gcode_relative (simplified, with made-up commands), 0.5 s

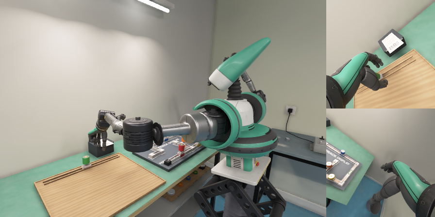R 329 -400 1266, 0 0 -100, 100 0 0, 96, tips 15 -12 123, 21 106 124, 4 106 125, -13 107 122, -28 104 102. L 589 389 942, 0 0 -100, -100 4 0, 48, tips 15 -15 124, 24 -78 125, 6 -79 125, -10 -41 66, -21 -39 59. Base. Camera -231 833 1351, 64 -74 -21, -75 -66 3

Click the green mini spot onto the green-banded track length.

T2 G91 G1 X26.5 Y56.7 Z-16.6 A0.2 B0.3 C-0.3 S48.3
